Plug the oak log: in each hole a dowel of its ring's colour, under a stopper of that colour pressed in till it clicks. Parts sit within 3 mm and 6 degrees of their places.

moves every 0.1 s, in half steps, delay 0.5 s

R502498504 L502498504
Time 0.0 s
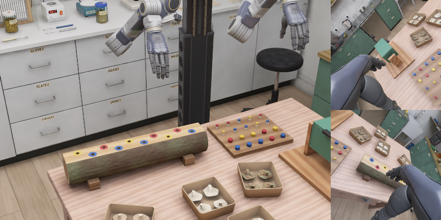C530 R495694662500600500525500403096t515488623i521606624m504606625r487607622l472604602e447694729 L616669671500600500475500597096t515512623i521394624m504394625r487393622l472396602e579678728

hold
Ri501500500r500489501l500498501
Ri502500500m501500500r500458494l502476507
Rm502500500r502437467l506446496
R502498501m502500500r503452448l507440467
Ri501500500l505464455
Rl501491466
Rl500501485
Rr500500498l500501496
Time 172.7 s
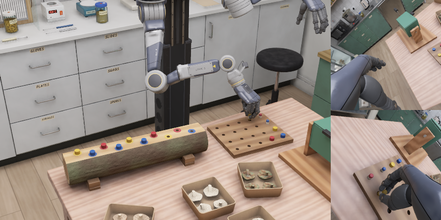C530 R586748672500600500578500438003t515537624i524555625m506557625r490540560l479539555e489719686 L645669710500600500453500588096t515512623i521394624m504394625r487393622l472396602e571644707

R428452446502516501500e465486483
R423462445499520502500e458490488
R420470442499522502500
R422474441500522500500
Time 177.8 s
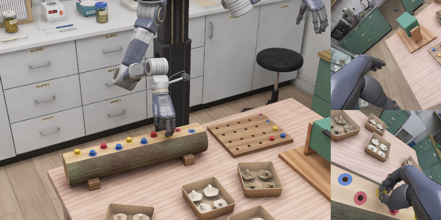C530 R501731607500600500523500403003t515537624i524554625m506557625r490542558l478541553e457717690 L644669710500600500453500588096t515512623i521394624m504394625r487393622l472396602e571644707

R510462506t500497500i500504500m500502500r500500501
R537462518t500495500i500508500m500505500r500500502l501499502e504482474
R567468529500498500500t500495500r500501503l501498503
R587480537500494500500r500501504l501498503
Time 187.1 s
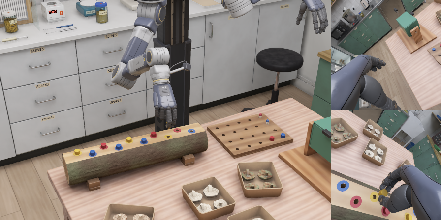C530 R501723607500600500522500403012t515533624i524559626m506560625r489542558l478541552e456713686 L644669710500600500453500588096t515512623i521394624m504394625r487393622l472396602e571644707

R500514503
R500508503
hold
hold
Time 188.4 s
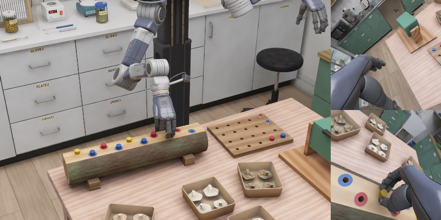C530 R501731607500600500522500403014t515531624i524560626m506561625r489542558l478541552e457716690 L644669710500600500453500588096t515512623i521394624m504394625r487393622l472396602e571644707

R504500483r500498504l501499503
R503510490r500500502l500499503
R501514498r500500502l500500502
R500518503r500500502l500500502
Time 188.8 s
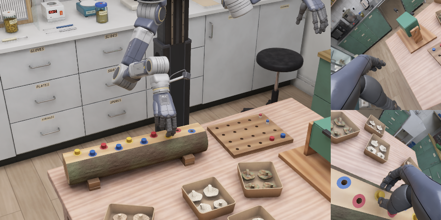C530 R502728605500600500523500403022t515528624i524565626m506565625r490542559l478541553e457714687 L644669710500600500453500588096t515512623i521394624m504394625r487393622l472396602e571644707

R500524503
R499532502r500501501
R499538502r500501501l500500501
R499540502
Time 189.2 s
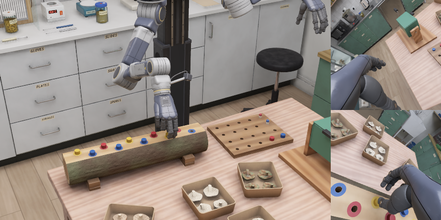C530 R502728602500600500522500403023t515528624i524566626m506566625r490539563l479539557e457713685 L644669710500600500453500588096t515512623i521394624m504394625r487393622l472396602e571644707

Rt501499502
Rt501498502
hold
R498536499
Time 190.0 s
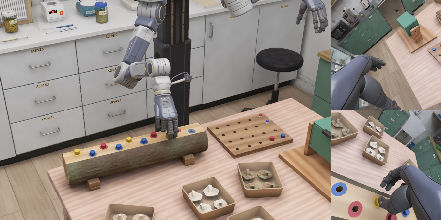C530 R502729602500600499523499403021t514529624i524566626m506566625r490540566l478539560e458713685 L645669711500600500453500588096t515512623i521394624m504394625r487393622l472396602e571644707

R563466559497492500500m500496499
R579482571498490499500t499500501i500500501m500499501r500500501l500500501
R586494571500488500500t500499500i501500500m500500501l500499501
R588500570500484500500t499497501i501502500m500501501l500500501e525506495
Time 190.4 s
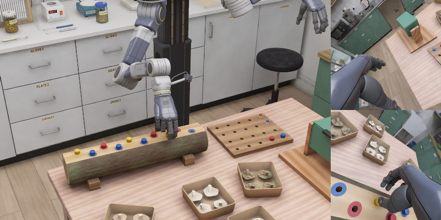C530 R503728602500600501522501403020t515529625i524564626m506564625r490540566l478539560e458713684 L645669710500600500453500588096t515512623i521394624m504394625r487393622l472396602e571644707

R586500566500480500500m500501500
R585500567501478498500
R586502571501476498500
R585502573500474500500e533498489
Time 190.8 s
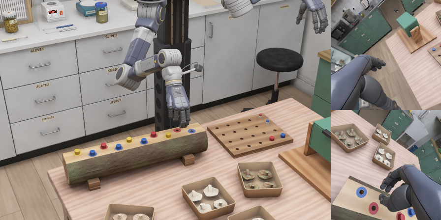C530 R518723615500600499528499404011t515534624i523561625m506561625r490540565l479539559e463714684 L644669710500600500453500588096t515512623i521394624m504394625r488393622l472396602e571644707

R585504570500474500500e533494486
R585504567500474500500e539494486
R586506569500474500500e543494487
R585510570500474500500e546494489
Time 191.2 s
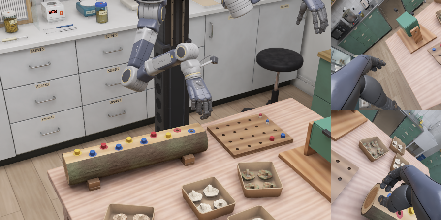C530 R537723629500600500543500410015t515532624i524562625m506562625r490540566l479540559e469716683 L644669710500600500453500588096t515512623i521394624m504394625r487393622l472396602e571644707

R583512569501476498500e546494492
R583514569501478498500e551494493
R583520569500478500500e554494496
R582524568500480500500e554494499
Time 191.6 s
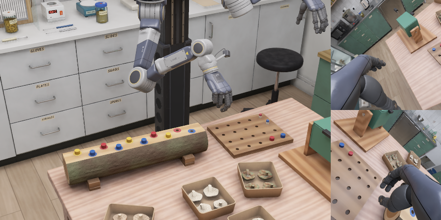C530 R557724645500600499560500420015t515532624i524562625m506562625r490540566l479540559e477714680 L644669710500600500453500588096t515512623i521394624m504394625r487393622l472396602e571644707

R579532565500484497500e553496506
R576542562500488497500e549498510
R564552552500492500500
R547560540500494500500
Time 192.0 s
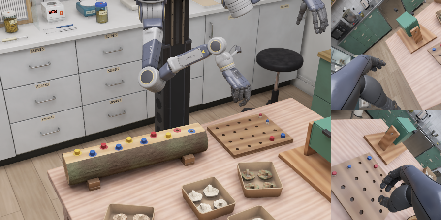C530 R576727660500600500574500433015t515532624i524562625m506562625r490540566l479540559e489713679 L645669710500600500453500588096t515512623i521394624m504394625r487393622l472396602e571644707

R524554524
R508540509
R499520502
hold
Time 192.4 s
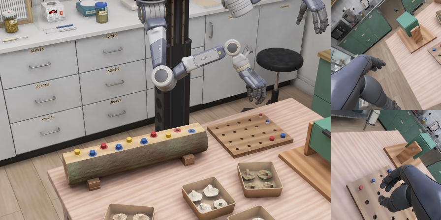C530 R593736673500600500581500441015t515532624i524562625m506562625r490540566l479540559e500712681 L645669710500600500453500588096t515512623i521394624m504394625r487393622l472396602e571644707

hold
hold
hold
hold
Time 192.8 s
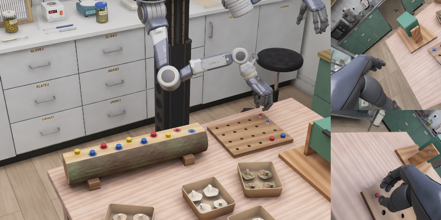C530 R598747678499600500582501443015t515532624i524562625m506562625r490540566l479540559e501715684 L645669710500600500453500588096t515512623i521394624m504394625r487393622l472396602e571644707

R497500500
R496500499
hold
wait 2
R499516502
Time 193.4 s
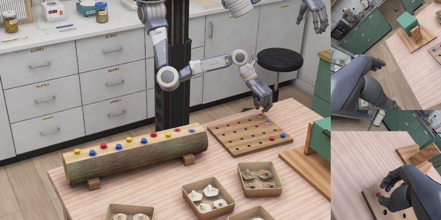C530 R598747678500600500582500443015t515532624i524562625m506562625r490540566l479540559e501715684 L645669710500600500453500588096t515512623i521394624m504394625r487393622l472396602e571644707

R497532503t500505500i500496500m500496500
R497534503m500495500
R499526502t500505500i500495500m500495500
R499514502t500505500i500495500m500495500
Rt501500500i499497500m500499500
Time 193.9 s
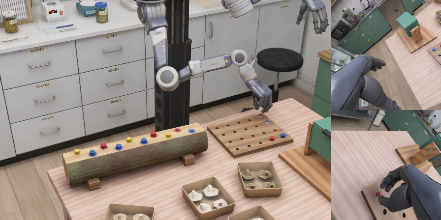C530 R598747677500600500582500443015t515532624i524562625m506562625r490540566l479540559e500716684 L645669710500600500453500588096t515512623i521394624m504394625r487393622l472396602e571644707

Rt501504498i499499499m500498499
Rt501508497i499498499m500497498r500500497l500500498
Rt501507498i499498499m500498499
R499496502r500500497l501500497
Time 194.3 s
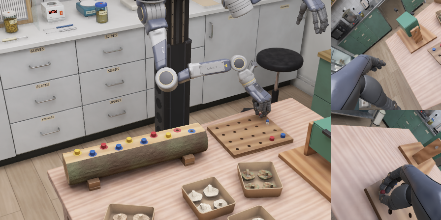C530 R598754678500600500582500443006t515536625i524558625m506557626r490540566l479540559e499718686 L645669710500600500453500588096t515512623i521394624m504394625r487393622l472396602e571644707

R499486502r500500497
R499472502l500500498
R499448502t500506498r500500497l500500498e508482481
R494428500l500501498e511476475
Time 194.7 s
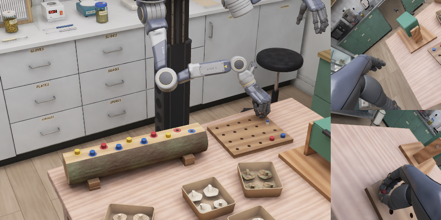C530 R598754678500600500582500443004t515538624i524558625m506556625r490540564l479540558e499718686 L645669710500600500453500588096t515512623i521394624m504394625r487393622l472396602e571644707

R481418489500502500500r499501498l500501498e504476474
R464414477500506500500i499496498m500497498e494478474
R446422467500510500500l500501499e478484476
R433438458500512500500r500501499e466490481
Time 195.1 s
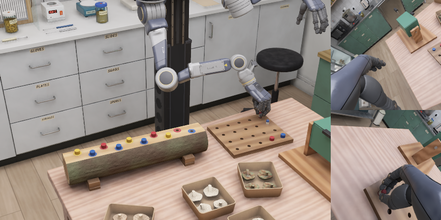C530 R598750678500600500582500443004t515538624i524558626m506556625r490540561l479540555e500716684 L645669710500600500453500588096t515512623i521394624m504394625r487393622l472396602e571644707

R424452450500514500500e458496488
R420462449500518500500e454502492
R418470448502522501500e454504498
R417476447500524503500e455504501
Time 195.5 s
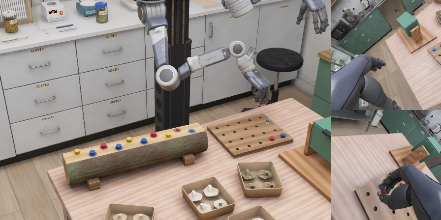C530 R593732674500600500580500440004t515538624i523558625m507556625r490541559l478541553e498711679 L645669710500600500453500588096t515512623i521394624m504394625r487393622l472396602e571644707

R418482445499524502500e453504502
R418486445500524500500
R415488445500526500500
R415490445499526502500
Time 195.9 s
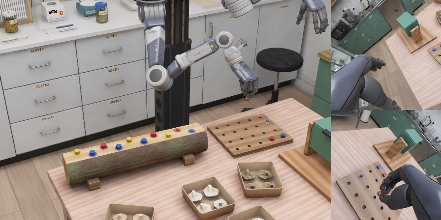C530 R576722663501600500572499431004t515538624i523558625m507556625r490542558l478541553e488712677 L645669710500600500453500588096t515512623i521394624m504394625r487393622l472396602e571644707

R415492445499524502500
R415494445500522500500t500506498i500497499m499498499r500501499e458500509
R415496445502522501500e458498509
R413496444500520500500e462498510
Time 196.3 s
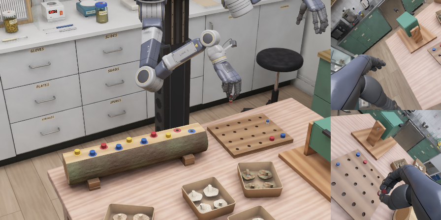C530 R557718650501600500558500418004t515538624i523558625m507556625r490542558l478541553e478714679 L645669710500600500453500588096t515512623i521394624m504394625r487393622l472396602e571644707

R415498445499516502500e464500511
R417500447499514502500e467498511
R424498450500510500500
R434498457500506500500
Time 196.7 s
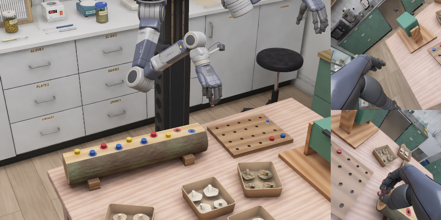C530 R538717637500600500542500409004t515538624i524558625m506556625r490542557l478541553e468714682 L644669710500600500453500588096t515512623i521394624m504394625r487393622l472396602e571644707

R451498468
R467498480
R484500491
R497502500
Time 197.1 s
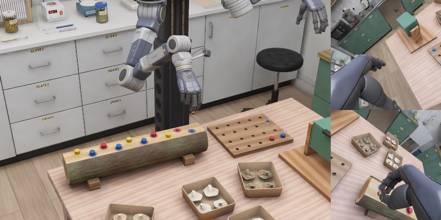C530 R519717625500600500530500405003t515538624i524558625m506556625r490542557l478541553e461714685 L644669710500600500453500588096t515512623i521394624m504394625r487393622l472396602e571644707

R502502504
hold
R500500503
hold
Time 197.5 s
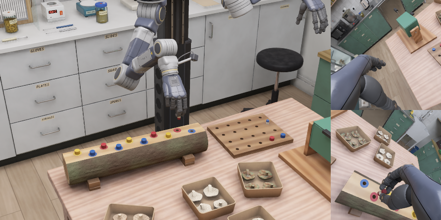C530 R509717618500600500529500404003t515538624i524558625m506556625r490542557l478541553e458714686 L644669710500600500453500588096t515512623i521394624m504394625r487393622l472396602e571644707

hold
hold
hold
hold
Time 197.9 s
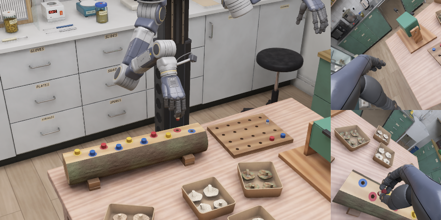C530 R509717618500600500529500404003t515538624i524558625m506556625r490542557l478541553e458714686 L644669710500600500453500588096t515512623i521394624m504394625r487393622l472396602e571644707

R502498504
hold
R502498504
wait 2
R499516502
R497534500
R497538500
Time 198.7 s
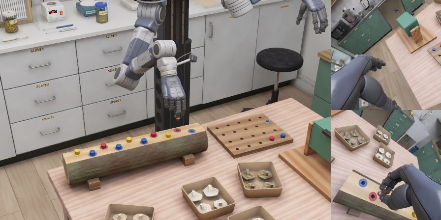C530 R509717618500600500529500404003t515538624i524558625m506556625r490542557l478541553e458714686 L644669710500600500453500588096t515512623i521394624m504394625r487393622l472396602e571644707

R499534502
R500528503e497510516
R500520503
R500516503
R500512503
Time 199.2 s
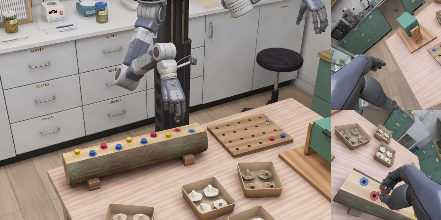C530 R509722618500600500529500404003t515538624i524558625m506556625r490542557l478541552e459717690 L644669710500600500453500588096t515512623i521394624m504394625r488393622l472396602e571644707

R500506503
hold
hold
hold
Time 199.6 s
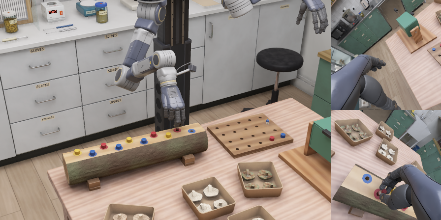C530 R509728618500600500529500404003t515538624i524558625m506556625r490542557l478541552e458719693 L644669710500600500453500588096t515512623i521394624m504394625r487393622l472396602e571644707

R500504503
R500508503t499504499m500498500
R500508503t500501500i500499500m500499500
R500504503t500499500i500501500m500501500
